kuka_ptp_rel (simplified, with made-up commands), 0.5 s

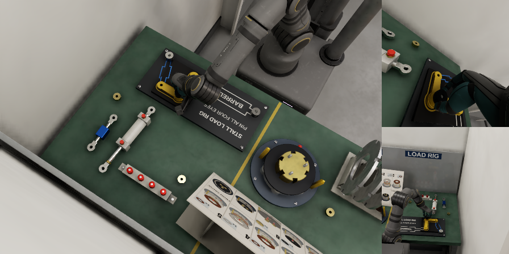R joints 32 16 17 111 -45 69 123, 383 -208 61, 0 0 -100, -43 -90 0, 14, tips 11 20 105, 14 57 105, 5 37 59. Torso joints 522. Base. Camera 789 38 1066, -30 -14 -94, -53 85 4

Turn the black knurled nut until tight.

GRIP(19.9)
SET_thumb({thumb_x -11.2, thumb_y -22.7, thumb_z 5.5})
SET_index({index_x 3.0, index_y 22.7, index_z 5.9})
